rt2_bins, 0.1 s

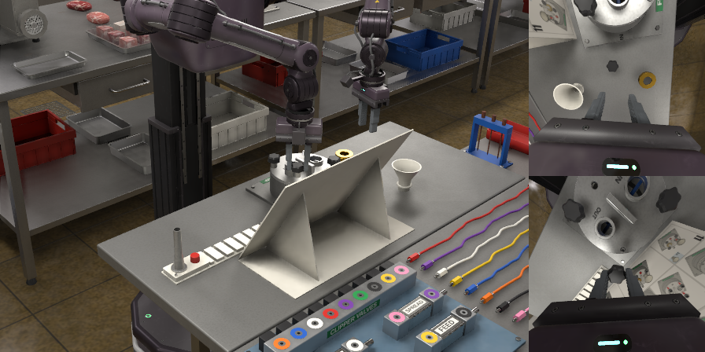R 447 -40 144, 1 -1 -100, 71 70 0, 30. L 411 264 152, 1 -1 -100, -97 25 -1, 41. Base. Camera 1596 -1192 1013, -65 59 -49, 67 75 1

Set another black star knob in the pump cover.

0 125 135 126 127 128 138 253 128 128 128 128 128 128 159 128 128 128
